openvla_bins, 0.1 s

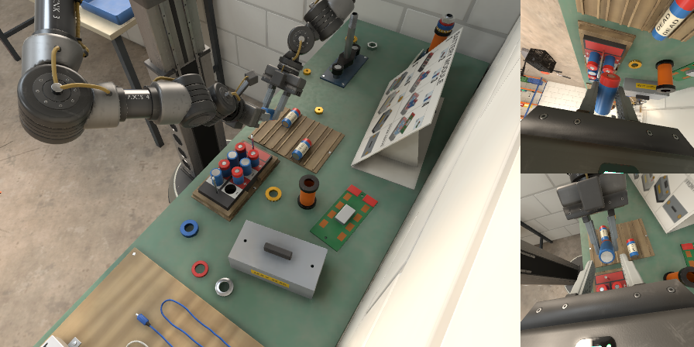R -7 -161 961, 45 -7 89, 81 46 -37, 46. L 28 -172 1026, -39 88 27, 81 46 -37, 31. Base. Camera 1708, -4 -57 -82

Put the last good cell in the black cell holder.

133 126 137 128 128 128 106 128 128 128 128 128 128 1 128 128 128
